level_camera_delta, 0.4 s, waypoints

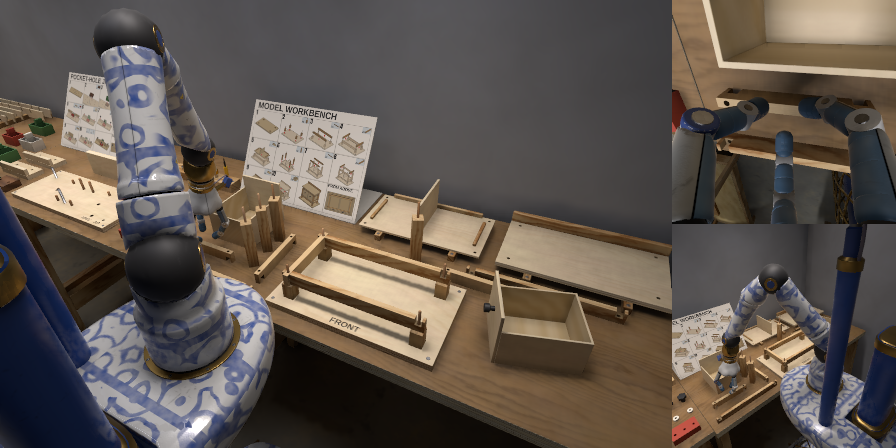R -370 637 912, -18 98 10, 49 18 -85, 32, tips 0 -24 147, 21 12 146, -20 12 146. Base. Camera 697, -3 56 83, 100 5 0

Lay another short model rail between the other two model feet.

R498539497500500500501t500500500i500500500m500500500 B500500500
